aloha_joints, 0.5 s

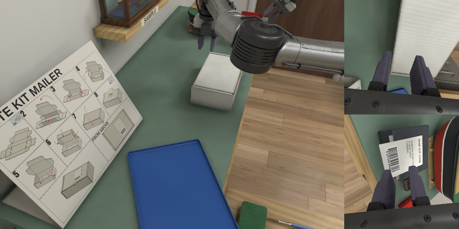R joints 119 57 -124 128 63 -45 -23, 504 -211 948, 57 29 -77, 76 18 63, 24. L joints 102 42 -97 91 99 -91 -27, 574 237 972, 0 0 -100, -97 -25 0, 32. Torso joints 380. Base. Camera 158 1059 1451, 42 -62 -66, -82 -57 0
[1.780, 0.727, -1.697, 1.584, 1.724, -1.582, -0.467, 0.34, 2.073, 0.988, -2.170, 2.229, 1.098, -0.792, -0.396, 0.26, 0.380, 0.000, 0.000, 0.000]

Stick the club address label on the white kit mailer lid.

[1.779, 0.727, -1.698, 1.584, 1.723, -1.581, -0.467, 0.34, 2.057, 1.077, -2.158, 2.193, 1.193, -0.743, -0.807, 0.26, 0.381, 0.000, 0.000, 0.000]
